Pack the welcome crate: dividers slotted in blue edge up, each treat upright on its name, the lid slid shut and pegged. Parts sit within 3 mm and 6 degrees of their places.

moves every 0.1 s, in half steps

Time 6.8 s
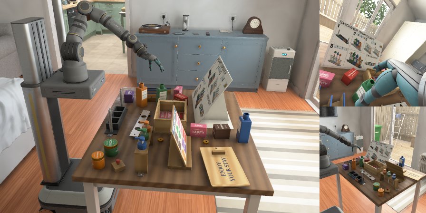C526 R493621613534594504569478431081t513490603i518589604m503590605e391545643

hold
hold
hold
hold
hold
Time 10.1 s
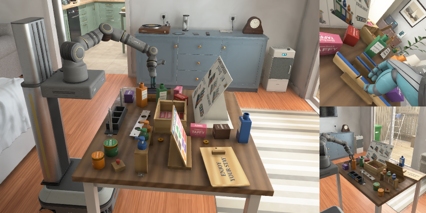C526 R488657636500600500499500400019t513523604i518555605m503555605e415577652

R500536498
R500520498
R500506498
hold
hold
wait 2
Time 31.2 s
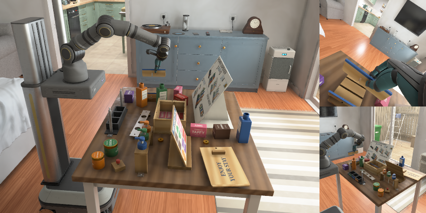C526 R492624622477597500514503599000t513533604i518546605m503545605e429555582

R510440434485566491500
R512460431485570489500
R511474429487570489500
R511484429487570489500
R513490429489570488500
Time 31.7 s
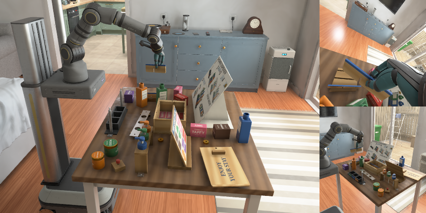C526 R494616609484599500559509580000t513533604i518546605m503545605e415541582

R513496431489570488500
R513498431491570488500
R512498431493570487500
R512498433493570487500
R512498433495570487500
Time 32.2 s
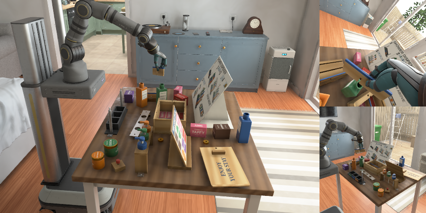C526 R497615595492600500591507541000t513533604i518546605m503545605e406535586

R514498433495570487500
R513498431497570488500
R513500431497570488500
R512500431499570488500
R512500433499572488500
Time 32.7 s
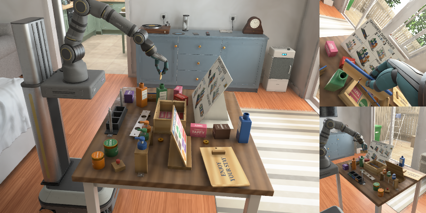C526 R500615581500600499600500492000t513533604i518546605m503545605e404533592

R512498433501572487500
R514498433501572487500
R513498431503570487500
R513498431503570487500
R513498429505572486500
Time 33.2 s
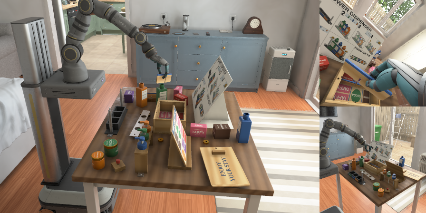C526 R502615567508600499584493446000t513533604i518546605m503545605e408535600

R513498431505572486500
R514500433507570486500
R514504433509568487500
R512508433509570487500
R512518431511570487500
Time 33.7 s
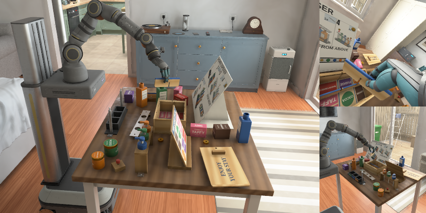C526 R505616553516599498547491412000t513533604i518546605m503545605e418541607

R512528433511570487500
R513546431513568486500
R512566433513566486500
R511590444512554489500
R506604459508540492500
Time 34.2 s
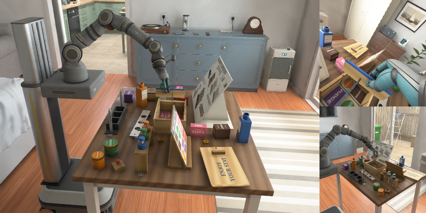C526 R508625540524597497501497400000t513533604i518546605m503545605e431554606

R504600476505524495500
R501584489
R501554496
hold
hold
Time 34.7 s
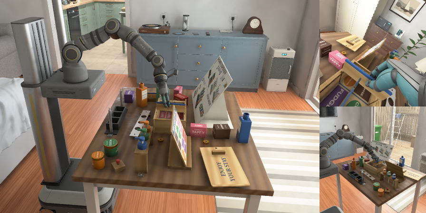C526 R508641537526597496490499401000t513533604i518546605m503545605e437564605

hold
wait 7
R498500500
R499502502496498499500
R499502502491496498500
R499504504489494499500
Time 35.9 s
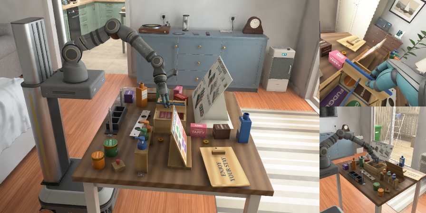C526 R508641537526596495491497400000t513533604i518546605m503545605e437564606

R499506502489494499500
R498510500
R500514500
R500516498
R500514498
